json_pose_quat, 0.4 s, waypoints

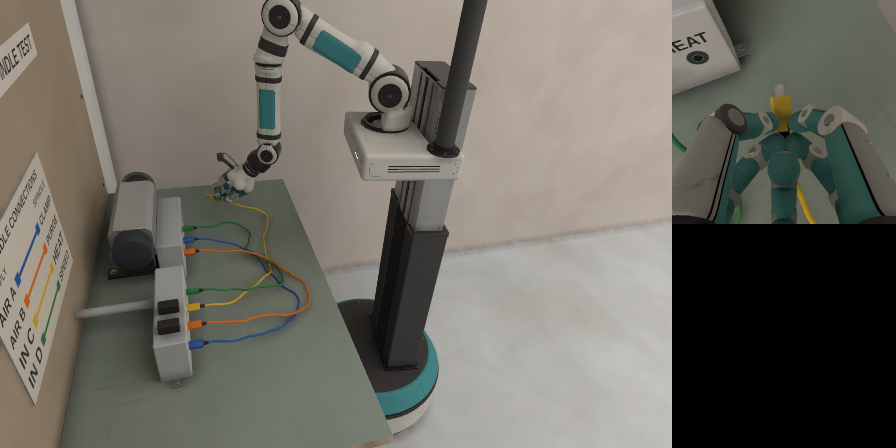R 565 -108 91, 63 -15 -76, -73 -43 -53, 17, tips 0 -21 147, 19 -6 147, 6 6 144, 12 -17 93, -6 -3 143. Base. Camera 422 1256 904, -15 -82 -56, -99 14 7
{"arm": {"position": [0.565, -0.108, 0.091], "rotation": [0.121, -0.781, 0.519, -0.326], "gripper": 0.017, "thumb": [0.000, -0.021, 0.147], "index": [0.019, -0.006, 0.147], "middle": [0.006, 0.006, 0.144], "ring": [0.012, -0.017, 0.093], "little": [-0.006, -0.003, 0.143]}, "base": [0.000, 0.000, 0.000]}

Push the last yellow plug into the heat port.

{"arm": {"position": [0.612, -0.046, 0.074], "rotation": [0.190, -0.855, 0.369, -0.312], "gripper": 0.002, "middle": [-0.001, 0.000, 0.138], "ring": [0.012, -0.017, 0.094], "little": [0.002, 0.001, 0.137]}}
